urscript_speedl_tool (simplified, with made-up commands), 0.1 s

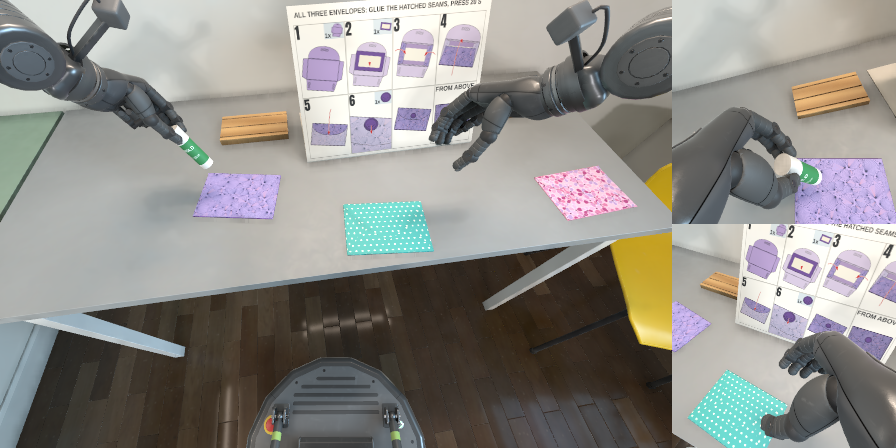R 182 312 338, -48 85 -23, -24 13 96, 57, tips 15 10 125, 21 83 125, 4 83 125, -12 86 121, -28 98 106. L -290 337 404, 38 93 -4, 35 -18 -92, 17, tips 16 -30 124, 24 -61 125, 7 -63 125, -11 -43 56, -22 -42 51. Base. Head 0 49. Camera 492, 0 85 53, 100 0 0

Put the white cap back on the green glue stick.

right: speedl(in_tool([-0.042, -0.023, -0.010, -0.02, -0.63, -0.32]), a=5)
right: rq_move(102)
right: set_thumb([0.000, 0.000, 0.000])
right: set_index([0.000, 0.000, 0.000])
right: set_middle([0.000, 0.000, 0.000])
right: set_ring([0.000, 0.000, 0.000])
right: set_little([0.000, 0.000, 0.000])
left: speedl(in_tool([-0.131, -0.082, -0.025, 0.36, -0.62, 0.13]), a=5)
left: rq_move(252)
left: set_thumb([0.000, 0.000, 0.000])
left: set_index([0.000, 0.000, 0.000])
left: set_middle([0.000, 0.000, 0.000])
left: set_ring([0.000, 0.000, 0.000])
left: set_little([0.000, 0.000, 0.000])
set_base([0.000, 0.000, 0.00])
set_head([0.00, 0.00])
